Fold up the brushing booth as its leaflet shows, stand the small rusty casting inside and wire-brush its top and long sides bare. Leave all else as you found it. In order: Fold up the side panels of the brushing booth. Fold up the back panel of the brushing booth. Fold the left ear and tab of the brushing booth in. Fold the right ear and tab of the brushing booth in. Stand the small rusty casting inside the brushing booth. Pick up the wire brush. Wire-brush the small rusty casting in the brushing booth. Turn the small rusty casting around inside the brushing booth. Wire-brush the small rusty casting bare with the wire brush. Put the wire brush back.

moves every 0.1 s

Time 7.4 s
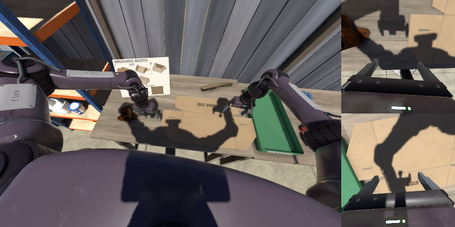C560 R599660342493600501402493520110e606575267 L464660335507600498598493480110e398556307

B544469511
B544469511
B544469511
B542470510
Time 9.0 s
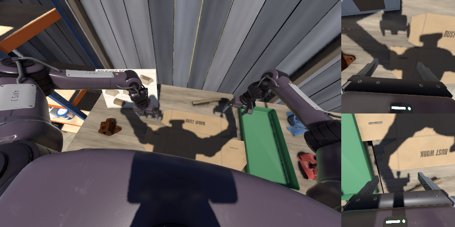C560 R599660342493600502402493520110e609575270 L464660335507600499598493480110e400556309

hold
hold
hold
hold
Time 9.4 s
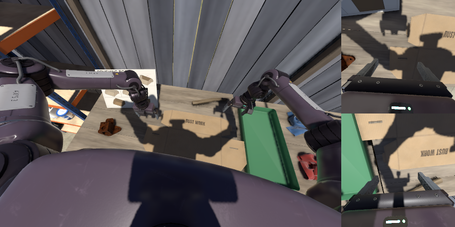C560 R599660342493600502402493520110e608575269 L464660335507600498598493480110e399556308

hold
R499502499 L500502499
R499508499e497508504 L500508500e503509502
R500515499e497516504 L500515499e502517501
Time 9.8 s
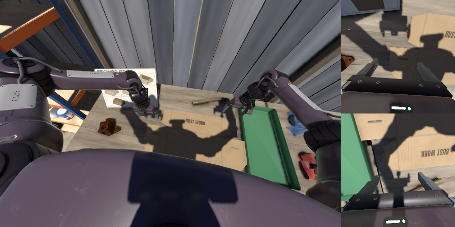C560 R599660342493600501402493520110e608574269 L464660335507600498598493480110e400555309

R500520499e497521504 L500520499e502521501
R499524499e496523504 L499525499e503523502
R499525498e496524504 L499526498e503525502
R499521498e497522503 L500521499e502523501
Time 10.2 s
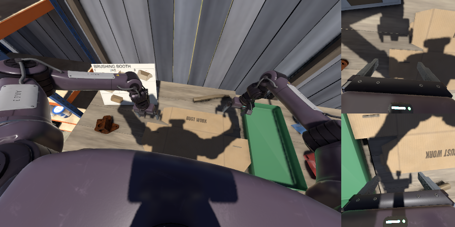C560 R599662342493600501402493520110e608574269 L464662335507600498598493480110e400555308

R500519499e497520504 L500519499e502521502
R500520498e497521504 L499521499e502521502
R499520498e497521503 L500520499e502522501
R499518499e497520504 L500518499e502521501
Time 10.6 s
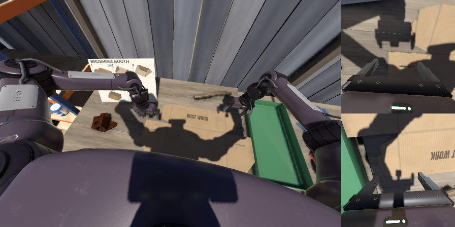C560 R599662342493600502402493520110e608574269 L464661335507600498598493480110e400555309

R500519499e497520504 L499519499e502520501
R500518498e497520503 L499518499e502520501
R499512498e498517503 L500512499e501516501
R499504499e499509503 L500505499e501509501
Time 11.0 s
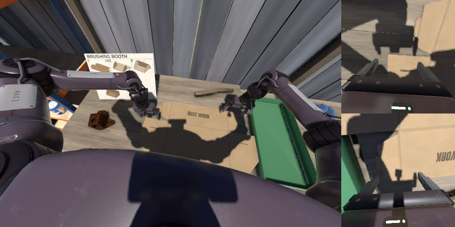C560 R599660342493600501402493520110e608574269 L464660335507600498598493480110e400555308

hold
hold
hold
hold
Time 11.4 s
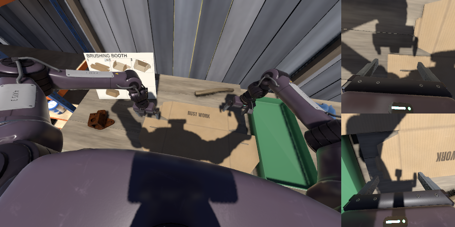C560 R599660342493600502402493520110e608575269 L464659335507600498598493480110e400555309

R498501489 L501504495
R497503478e512496486 L503508491
R497504469e517492481 L503511490
R496504465e517494477 L502512492
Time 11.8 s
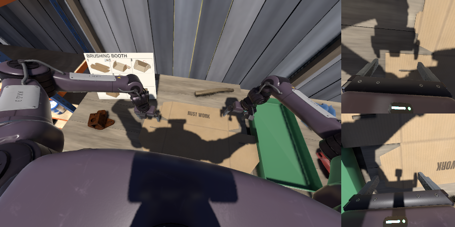C560 R598661334493600502402493520110e614573262 L465663333507600498598493480110e400557309

R495507466e513499478 L501510495
R496508472 L500508498
R497510483 L499507500
R499511492 L499505500
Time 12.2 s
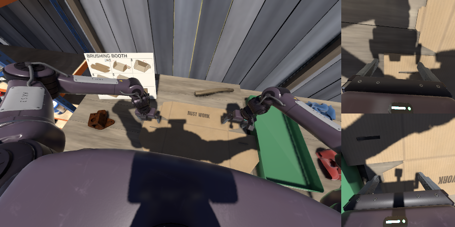C560 R596666323493600502402493520110e619573254 L465667332507600498598493480110e401559309

R499510497 L499504500
R499507498 L500504499
R499505499 L500503499
R500504499 L499502499
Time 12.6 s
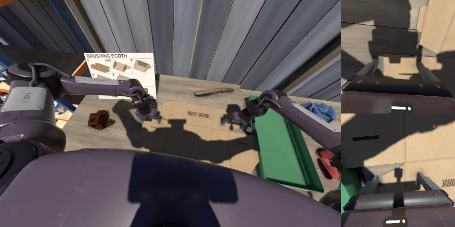C560 R596669322493600502402493520110e618574254 L465669332506600499598493480110e402560310

L499502499
hold
hold
R500503499 L499503499
